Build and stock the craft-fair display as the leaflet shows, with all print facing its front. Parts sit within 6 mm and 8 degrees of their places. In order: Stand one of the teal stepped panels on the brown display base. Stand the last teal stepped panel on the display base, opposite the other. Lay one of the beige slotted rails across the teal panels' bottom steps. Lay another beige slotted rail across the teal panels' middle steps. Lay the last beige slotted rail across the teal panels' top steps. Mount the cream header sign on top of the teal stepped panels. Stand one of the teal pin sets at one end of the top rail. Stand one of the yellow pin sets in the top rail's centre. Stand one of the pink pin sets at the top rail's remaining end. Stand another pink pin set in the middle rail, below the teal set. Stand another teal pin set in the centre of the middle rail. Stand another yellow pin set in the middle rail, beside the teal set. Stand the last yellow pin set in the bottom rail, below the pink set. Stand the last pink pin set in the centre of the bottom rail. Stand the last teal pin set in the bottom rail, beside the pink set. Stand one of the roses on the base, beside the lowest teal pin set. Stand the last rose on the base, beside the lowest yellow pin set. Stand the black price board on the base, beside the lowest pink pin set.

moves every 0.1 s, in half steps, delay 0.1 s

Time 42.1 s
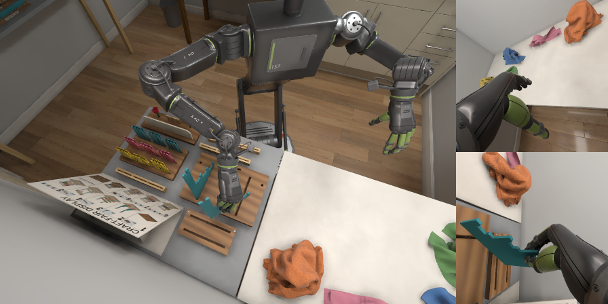C563 R495676289456583466555495417002t515537625i524554626m507555626r490542559l479541553e443616369 L629662343500600501487499599096t515512623i521394624m504394625r487393622l472396602e677651409

R535502534501464497500e486504516
R533504531501462497500e488504515
R529508527502462499500t502509498m499495498e488500515
R524510523502464499500e488498515
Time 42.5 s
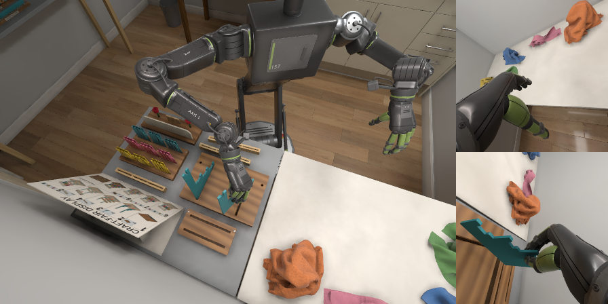C563 R504677296469584456576495436002t515537625i524554626m507555626r490542559l479541553e440616373 L629661343500600501487499599096t515512623i521394624m504394625r487393622l472396602e677651409

R519514519501464497500e494502509
R514516515499466498500e494496509
R508520509499478498500e500502500
R503524505500490500500
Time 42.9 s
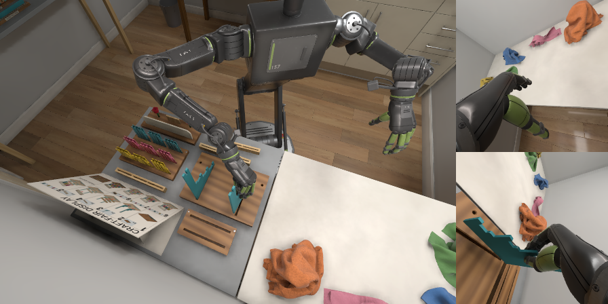C563 R509680299481585450590494456002t516537625i524554626m506554626r490542559l479541553e438616376 L629661343500600501487499599096t515512623i521394624m504394625r487393622l472396602e677651409

R500516504500496500500
hold
hold
R501496502
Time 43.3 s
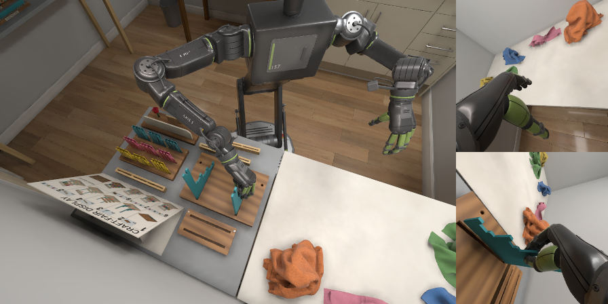C563 R510684300485584448593494463002t516537625i524554626m506554626r490542559l479541553e437618375 L629662343500600501487499599096t515512623i521394624m504394625r487393622l472396602e677651409

hold
R501500502501496502500
R501500502502494503500
R501498502502496503500
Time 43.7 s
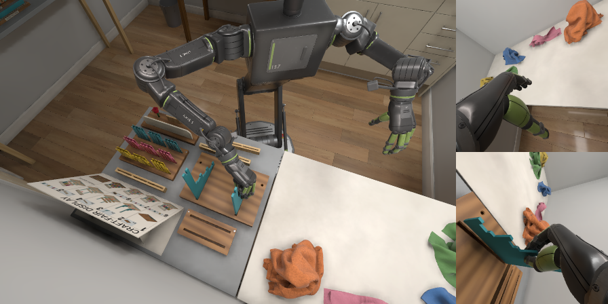C563 R510684300486585449593494464002t516537625i524554626m506554626r490542559l479541553e438617375 L629662343500600501487499599096t515512623i521394624m504394625r487393622l472396602e677651409

R501498502
hold
hold
hold
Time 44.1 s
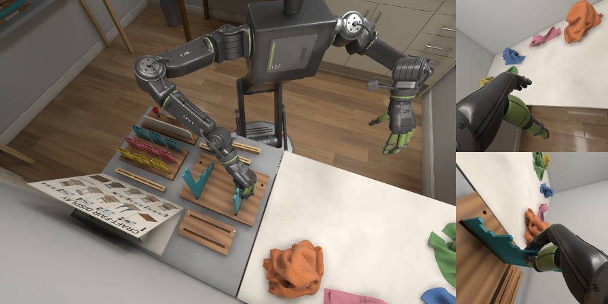C563 R510684300485585449594496466002t516537625i524554626m506554626r490542559l479541553e438616375 L629662343500600501487499599096t515512623i521394624m504394625r487393622l472396602e677651409

hold
R502498503
hold
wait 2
R499500503
